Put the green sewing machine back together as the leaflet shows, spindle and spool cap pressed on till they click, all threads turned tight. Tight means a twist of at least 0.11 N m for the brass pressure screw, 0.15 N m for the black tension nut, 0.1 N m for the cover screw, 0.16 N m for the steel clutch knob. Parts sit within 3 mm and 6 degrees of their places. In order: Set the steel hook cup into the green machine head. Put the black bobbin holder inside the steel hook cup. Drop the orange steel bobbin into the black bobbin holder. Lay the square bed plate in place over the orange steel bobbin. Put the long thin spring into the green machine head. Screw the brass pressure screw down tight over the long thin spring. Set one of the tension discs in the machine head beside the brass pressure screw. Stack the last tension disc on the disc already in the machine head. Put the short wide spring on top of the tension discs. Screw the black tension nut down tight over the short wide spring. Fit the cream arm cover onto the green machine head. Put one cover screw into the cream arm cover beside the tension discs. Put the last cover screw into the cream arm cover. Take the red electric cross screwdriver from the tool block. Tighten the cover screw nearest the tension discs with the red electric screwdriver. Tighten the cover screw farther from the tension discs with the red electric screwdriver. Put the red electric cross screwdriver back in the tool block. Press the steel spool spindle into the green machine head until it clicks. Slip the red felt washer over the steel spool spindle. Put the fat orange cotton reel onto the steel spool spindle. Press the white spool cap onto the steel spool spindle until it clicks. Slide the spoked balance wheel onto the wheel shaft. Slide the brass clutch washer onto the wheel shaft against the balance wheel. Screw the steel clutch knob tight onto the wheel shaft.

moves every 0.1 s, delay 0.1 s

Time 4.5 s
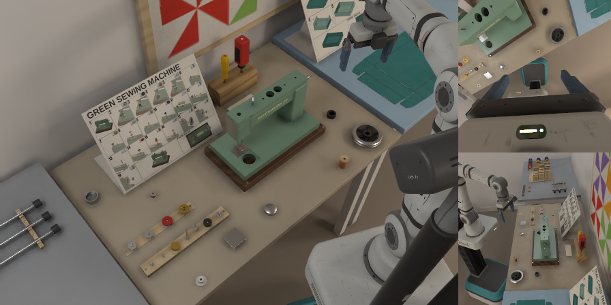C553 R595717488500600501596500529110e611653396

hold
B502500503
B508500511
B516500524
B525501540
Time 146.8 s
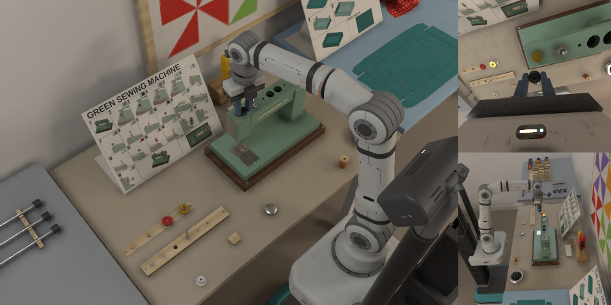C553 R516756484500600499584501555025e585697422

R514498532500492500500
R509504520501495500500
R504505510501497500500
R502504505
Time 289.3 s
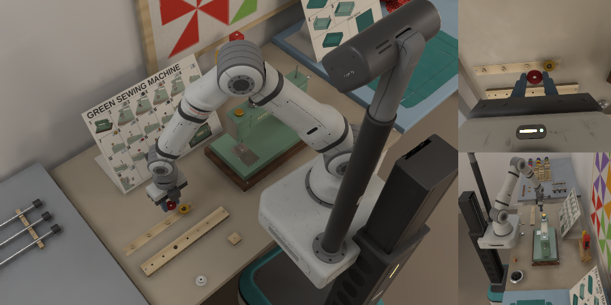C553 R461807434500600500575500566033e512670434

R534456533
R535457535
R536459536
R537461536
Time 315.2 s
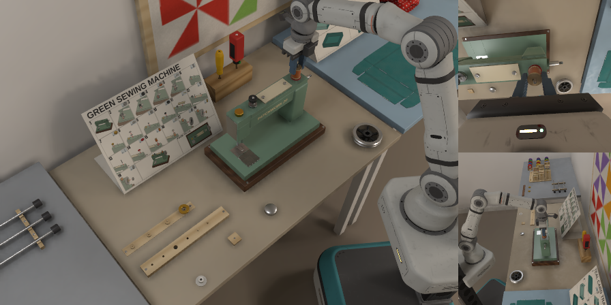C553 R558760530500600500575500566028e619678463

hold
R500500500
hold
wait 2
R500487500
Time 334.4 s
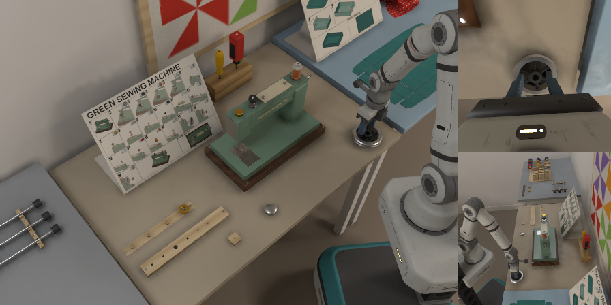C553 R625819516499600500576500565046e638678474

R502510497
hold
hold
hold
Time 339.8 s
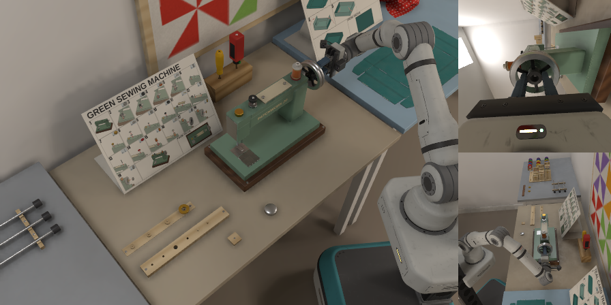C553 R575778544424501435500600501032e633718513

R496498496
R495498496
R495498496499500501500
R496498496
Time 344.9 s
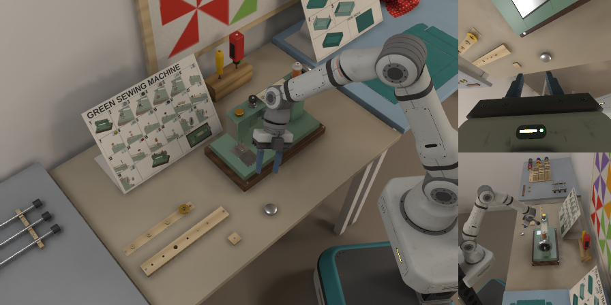C553 R529795453487586450594526521047e600684451

R432518491517511490500
R432519493517512492500
R433520495517512494500
R434522498517511495500
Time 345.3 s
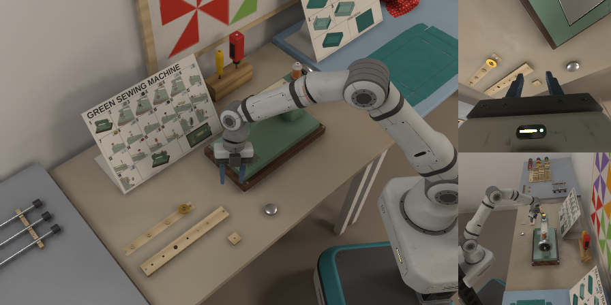C553 R503802449496596473599507509047e581697445

R436523501516511497500
R445520503513509498500
R458515504510507500500
R473510503506504500500
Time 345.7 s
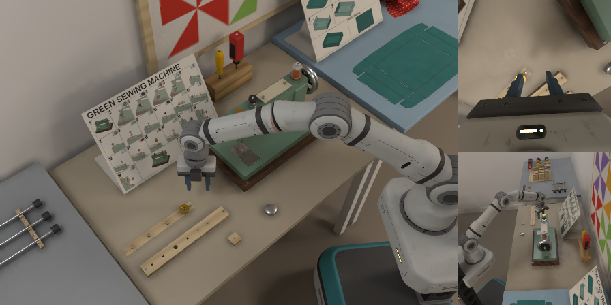C553 R478811449500600494600500496047e564720439

R484506502503503501500
R493502501502501501500
hold
hold
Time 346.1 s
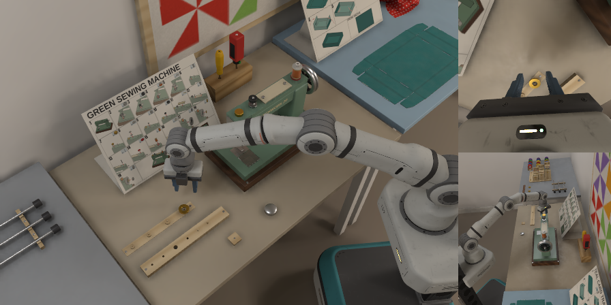C553 R470813451500600500600500491047e559730438

hold
R500500500
R500500500
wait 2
R499504495
R498508488
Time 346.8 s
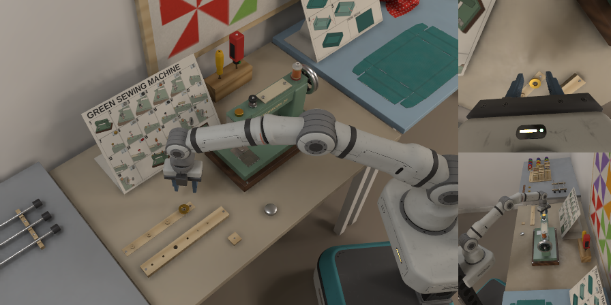C553 R470813450499600500600501492047e559730438

R497514480
R496517477
R497519479
R497519483
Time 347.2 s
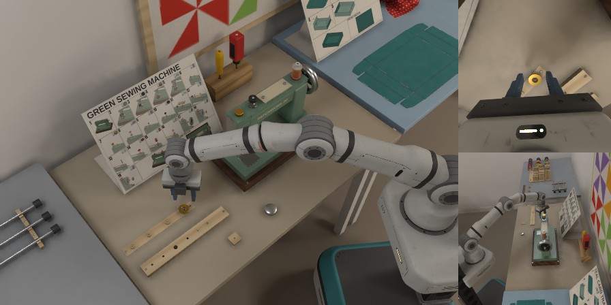C553 R469818444499600500600501491047e558733435

R499514491
R500508496
hold
hold
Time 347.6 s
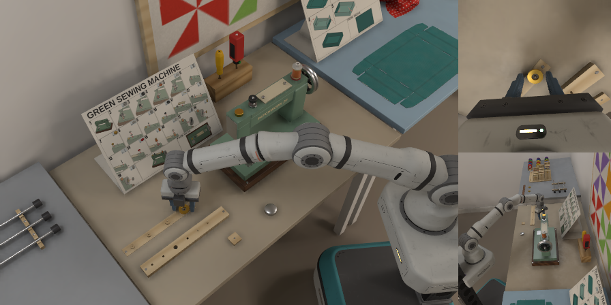C553 R468824439499600500600501491047e556736432

hold
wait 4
R500500500500500499460
R500500500500500499460
R500500500500500500460
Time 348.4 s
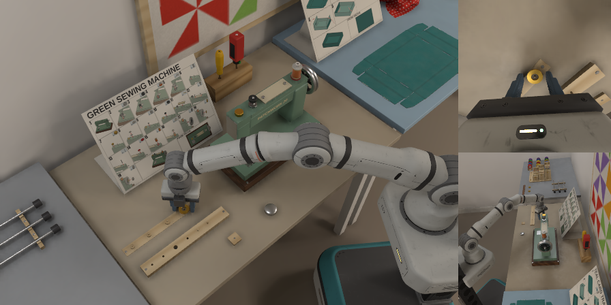C553 R468824439500600500600500491047e556737432

R500499500500500501460
R500499500500500500467
hold
hold
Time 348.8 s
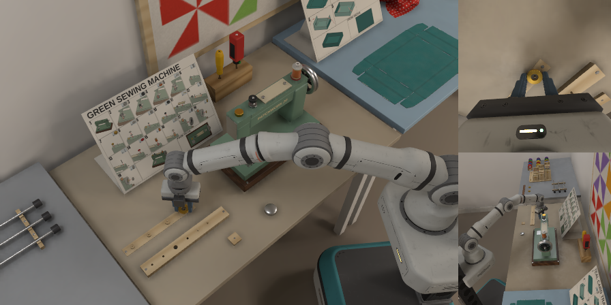C553 R468824439500600500600500491032e556737432

hold
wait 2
R500489500
R501479500
R505473501497499501500
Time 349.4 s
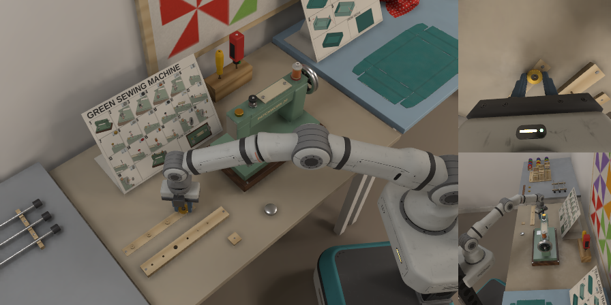C553 R468824439500600500600500491032e556737432

R511473502494496501500
R524467506490493501500
R537461509487491502500
R548458512485490503500
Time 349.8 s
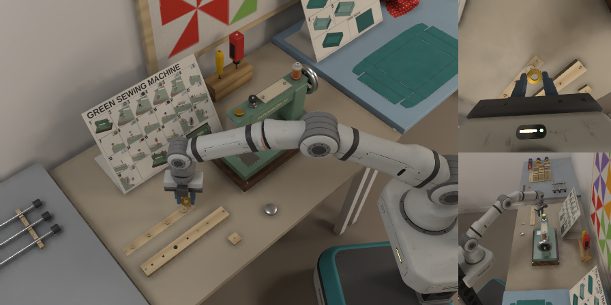C553 R472812440499600493600501497032e561725435

R553461514484490504500
R556465515484490506500
R557467517484490507500
R559469518484490508500
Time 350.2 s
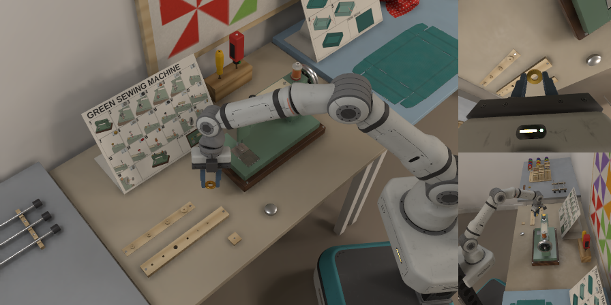C553 R493797445495596472599508510032e578701443

R559472520484490510500
R559475521485490511500
R559477522486491512500
R559480524486492514500
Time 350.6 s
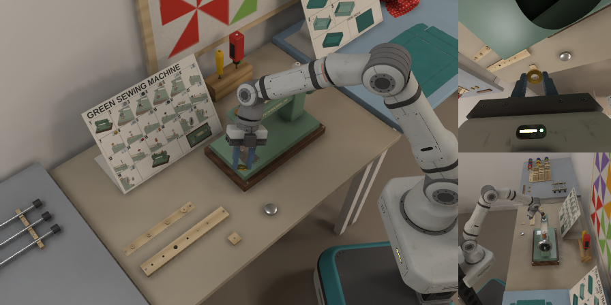C553 R516785453487586451595525520032e596686450

R559482526486493515500
R559484529487494516500
R559486530488494517500
R558488532489495518500
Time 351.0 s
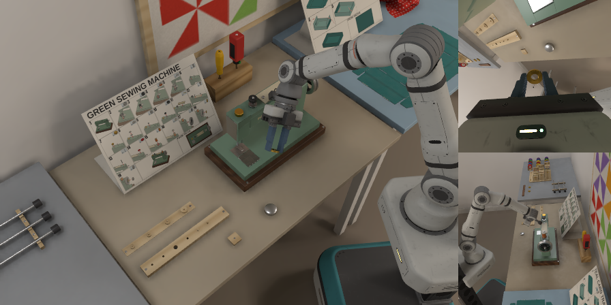C553 R540778463476572435585548522032e612679457

R557490534490497518500
R555493537491498518500
R553495540491499519500
R550498544492500520500
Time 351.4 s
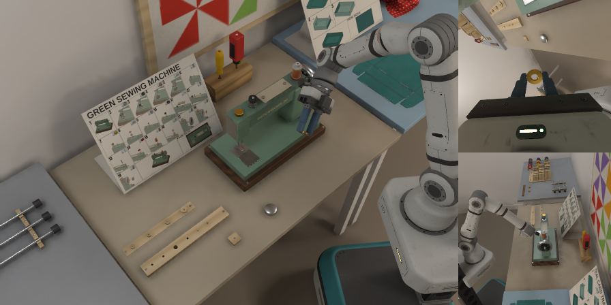C553 R563774477462554425569571517032e624678466

R547499548493501520500
R541501551495503519500
R535503555495504518500
R526505558496505518500
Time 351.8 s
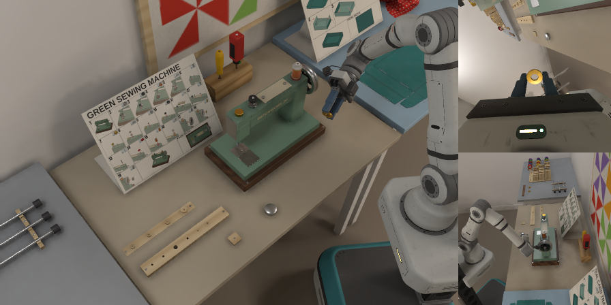C553 R582773496449535422547588509032e632684482

R516506561497505518500
R504507561498506517500
R494507560499507516500
R484507558499508515500
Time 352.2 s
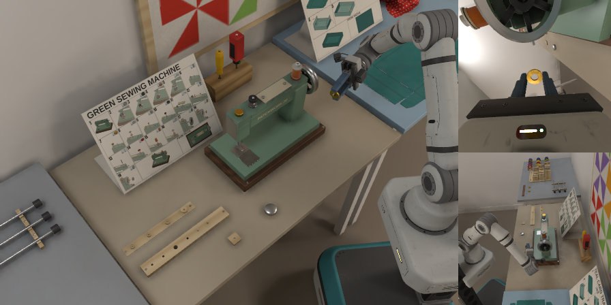C553 R589775519437518425524597502032e638698500

R477506553499509514500
R476506542499508512500
R479504530500506509500
R485503519500504505500
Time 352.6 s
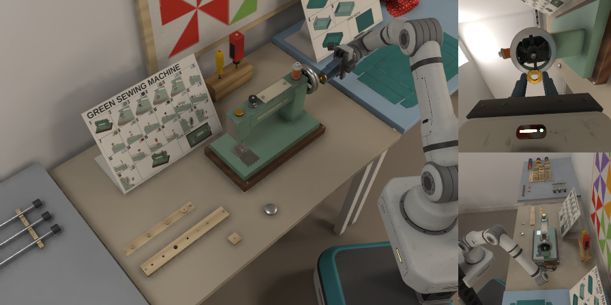C553 R582777540427504431506600500032e636714511

R490502512500503503500
R495501506
hold
hold
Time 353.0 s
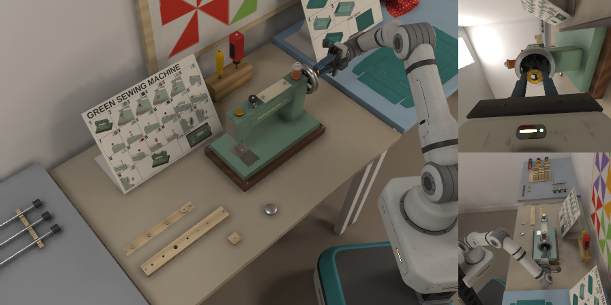C553 R577778546424500435500600500032e635719514

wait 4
R499500500
R498500498
R496500497
R496500496
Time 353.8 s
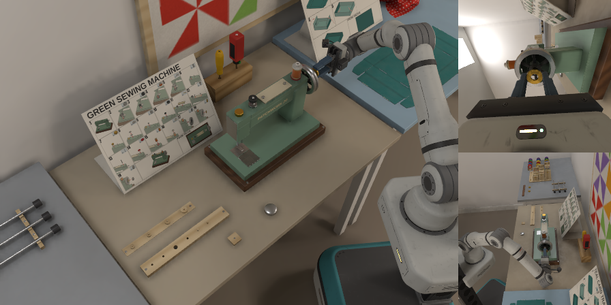C553 R577778546424500435500600500032e634719514

R496500496
R496500496
R496500496
R496500497
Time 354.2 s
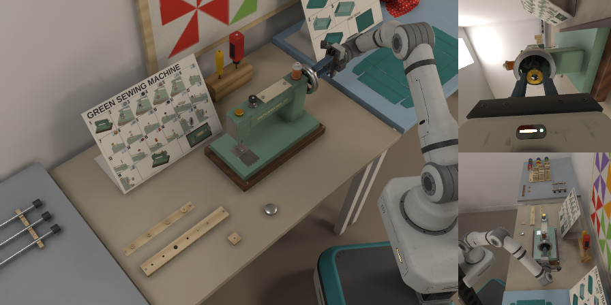C553 R575778544424500435500600500032e633718513

R497499498
R497499498
R497500497
R496500496
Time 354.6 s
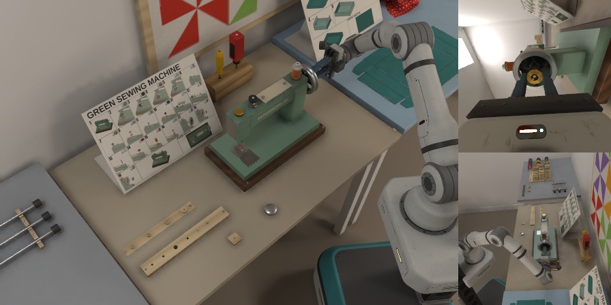C553 R574778543424500435500600500032e633718513

R495500496
R495499496
R496500497
R498500498
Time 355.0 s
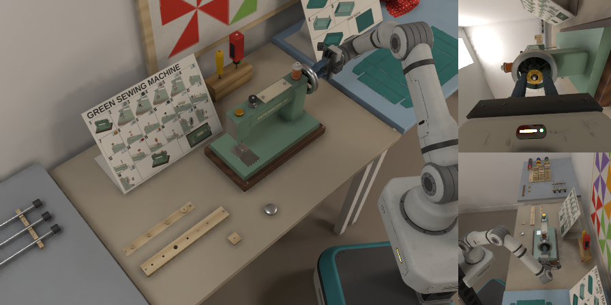C553 R572778541424500435500600500032e632717512

R499500499
R498500498
hold
hold
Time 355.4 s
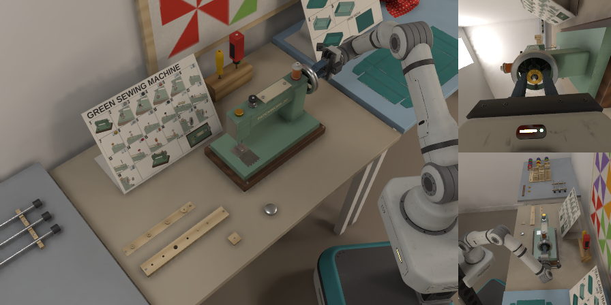C553 R571778541424500435500600500032e631717512

hold
R500500500500500500511
hold
hold
hold
